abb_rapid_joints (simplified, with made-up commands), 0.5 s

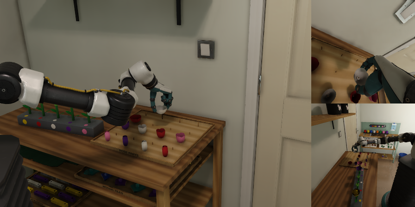R joints 6 67 82 35 -71 59, 410 -692 127, 0 -1 -100, 48 -88 0, 50, tips 15 12 124, 23 77 125, 6 77 125, -9 41 61, -21 40 55. Torso joints 380. Base. Camera -957 -462 693, 92 -14 -37, -17 -98 -5
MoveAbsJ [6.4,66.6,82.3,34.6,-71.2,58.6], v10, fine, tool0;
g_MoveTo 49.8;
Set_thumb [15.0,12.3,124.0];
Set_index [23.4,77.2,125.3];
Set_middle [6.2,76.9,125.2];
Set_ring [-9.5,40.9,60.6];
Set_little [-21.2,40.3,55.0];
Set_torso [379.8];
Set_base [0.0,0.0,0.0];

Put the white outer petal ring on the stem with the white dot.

MoveAbsJ [23.2,48.3,92.5,16.6,-93.3,53.5], v300, fine, tool0;
g_MoveTo 35.0;
Set_thumb [15.1,17.5,123.6];
Set_index [23.0,74.7,125.1];
Set_middle [6.3,73.7,124.2];
Set_ring [-9.5,41.1,60.5];
Set_little [-20.9,40.3,54.8];
Set_base [0.1,0.0,0.0];
